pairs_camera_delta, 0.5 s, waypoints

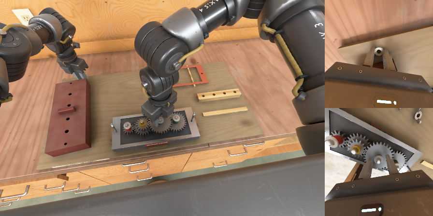R -8 39 528, 0 55 84, 68 -61 40, 38. L -395 -142 729, 0 55 83, 95 25 -17, 25. Base. Head -9 57. Camera 563, 0 -55 -84

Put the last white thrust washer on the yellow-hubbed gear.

R: position x=+10 y=-64 z=-6 rotation rx=+0.0 ry=-5.0 rz=-7.6 grip=-17 | L: position x=+20 y=-25 z=-56 rotation rx=+0.2 ry=+0.5 rz=+0.7 grip=-25 | base forward=+0 left=+0 turn_left=+0.0
